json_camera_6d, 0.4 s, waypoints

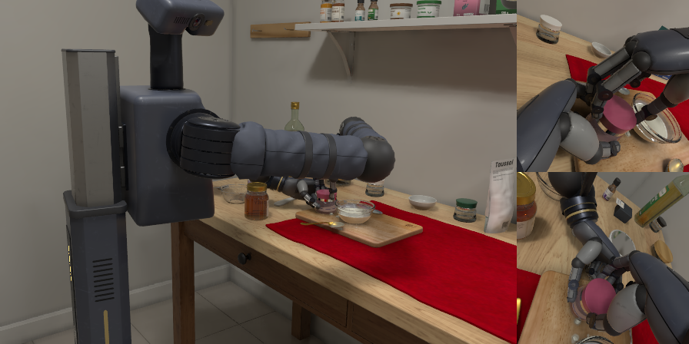R 195 58 1457, -2 97 23, -35 -22 91, 49, tips 15 14 124, 24 77 125, 5 79 125, -10 40 63, -21 39 57. L 194 92 1469, 55 59 -60, -79 12 -60, 52, tips 15 -13 124, 24 -79 126, 6 -82 126, -10 -43 56, -22 -42 51. Base. Camera 1230, 2 -97 -23
{"right": {"position": [0.195, 0.058, 1.457], "rotation": [-0.936, 0.063, -0.345, -0.351, -0.224, 0.909], "gripper": 0.049, "thumb": [0.015, 0.014, 0.124], "index": [0.024, 0.077, 0.125], "middle": [0.005, 0.079, 0.125], "ring": [-0.010, 0.040, 0.063], "little": [-0.021, 0.039, 0.057]}, "left": {"position": [0.194, 0.092, 1.469], "rotation": [0.278, -0.799, -0.533, -0.791, 0.124, -0.599], "gripper": 0.052, "thumb": [0.015, -0.013, 0.124], "index": [0.024, -0.079, 0.126], "middle": [0.006, -0.082, 0.126], "ring": [-0.010, -0.043, 0.056], "little": [-0.022, -0.042, 0.051]}, "base": [0.000, 0.000, 0.000]}

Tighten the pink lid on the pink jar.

{"right": {"position": [0.195, 0.057, 1.458], "rotation": [-0.999, -0.014, -0.036, -0.031, -0.232, 0.972], "gripper": 0.035, "thumb": [0.019, 0.055, 0.112], "index": [0.021, 0.057, 0.121], "middle": [0.006, 0.057, 0.118], "ring": [-0.010, 0.040, 0.059], "little": [-0.021, 0.040, 0.053]}, "left": {"position": [0.195, 0.093, 1.469], "rotation": [0.279, -0.800, -0.532, -0.790, 0.123, -0.601], "gripper": 0.037, "thumb": [0.018, -0.054, 0.112], "index": [0.021, -0.057, 0.121], "middle": [0.006, -0.061, 0.121], "ring": [-0.011, -0.043, 0.056], "little": [-0.021, -0.042, 0.051]}, "base": [0.000, 0.000, 0.000]}
